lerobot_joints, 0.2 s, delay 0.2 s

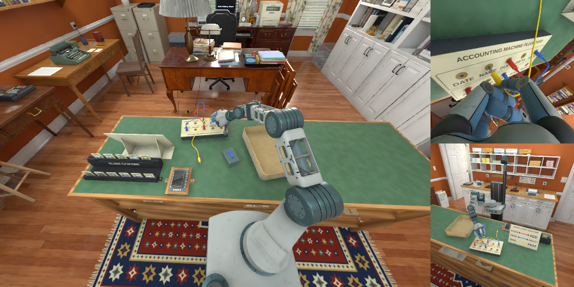R joints 51 -67 57 69 -28 11 -22, 734 198 103, 43 61 -67, 39 54 74, 0, tips 0 20 131, 10 0 158, 0 -19 96, -10 0 158. Torso joints 581. Base. Head 1 51. Camera 16 165 752, 63 2 -77, 2 -100 0
{"j1.pos": 50.9, "j2.pos": -67.1, "j3.pos": 56.7, "j4.pos": 69.1, "j5.pos": -28.1, "j6.pos": 11.5, "j7.pos": -21.7, "grip.pos": 0, "thumb_x.pos": 0.0, "thumb_y.pos": 19.9, "thumb_z.pos": 131.0, "index_x.pos": 9.9, "index_y.pos": 0.0, "index_z.pos": 157.6, "middle_x.pos": 0.0, "middle_y.pos": -18.9, "middle_z.pos": 96.1, "ring_x.pos": -10.1, "ring_y.pos": 0.0, "ring_z.pos": 157.6, "t1.pos": 580.6, "forward.pos": 0.0, "left.pos": 0.0, "turn_left.pos": 0.0, "pan.pos": 1.4, "tilt.pos": 50.8}

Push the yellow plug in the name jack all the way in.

{"j1.pos": 51.7, "j2.pos": -67.8, "j3.pos": 56.9, "j4.pos": 70.1, "j5.pos": -28.0, "j6.pos": 10.5, "j7.pos": -22.2, "grip.pos": 0, "thumb_x.pos": 0.0, "thumb_y.pos": 26.2, "thumb_z.pos": 124.6, "index_x.pos": -8.9, "index_y.pos": 0.0, "index_z.pos": 145.7, "middle_x.pos": 0.0, "middle_y.pos": -23.5, "middle_z.pos": 97.3, "ring_x.pos": 8.8, "ring_y.pos": 0.0, "ring_z.pos": 146.6, "t1.pos": 580.5, "forward.pos": 0.0, "left.pos": 0.0, "turn_left.pos": 0.0, "pan.pos": 1.3, "tilt.pos": 50.8}
